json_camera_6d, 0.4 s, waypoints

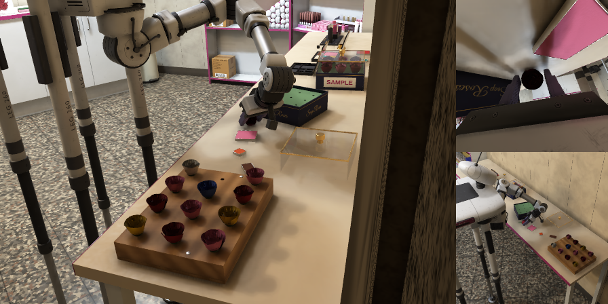R 68 -98 1295, -27 38 88, -89 25 -38, 48. Base. Camera 510, -6 -89 -44
{"arm": {"position": [0.068, -0.098, 1.295], "rotation": [0.368, 0.889, -0.274, -0.889, 0.250, -0.383], "gripper": 0.048}, "base": [0.000, 0.000, 0.000]}

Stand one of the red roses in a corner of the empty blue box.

{"arm": {"position": [0.068, -0.098, 1.296], "rotation": [0.368, 0.888, -0.275, -0.890, 0.250, -0.382], "gripper": 0.045}, "base": [0.000, 0.000, 0.000]}
